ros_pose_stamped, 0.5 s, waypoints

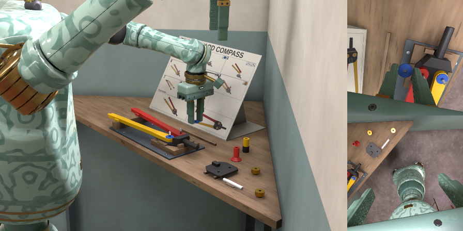R 472 -86 444, 0 0 -100, -10 -100 0, 110. L 510 299 92, 1 1 -100, -87 -48 -1, 25. Base. Camera 169 -1223 662, 17 93 -34, 98 -17 0
right_pose: {position: {x: 0.4721, y: -0.0855, z: 0.4442}, orientation: {x: 0.999, y: -0.048, z: -0.002, w: 0.000}}
right_gripper: {position: 0.1100}
left_pose: {position: {x: 0.5103, y: 0.2993, z: 0.0916}, orientation: {x: -0.861, y: 0.508, z: -0.001, w: 0.008}}
left_gripper: {position: 0.0248}
base: {forward: 0.0000, left: 0.0000, turn_left: 0.000}

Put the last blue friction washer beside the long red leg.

right_pose: {position: {x: 0.4722, y: -0.0856, z: 0.4443}, orientation: {x: 0.999, y: -0.048, z: -0.002, w: 0.001}}
left_pose: {position: {x: 0.4640, y: 0.2965, z: 0.0820}, orientation: {x: -0.862, y: 0.508, z: 0.002, w: 0.003}}
left_gripper: {position: 0.0169}
base: {forward: -0.0001, left: -0.0001, turn_left: 0.000}
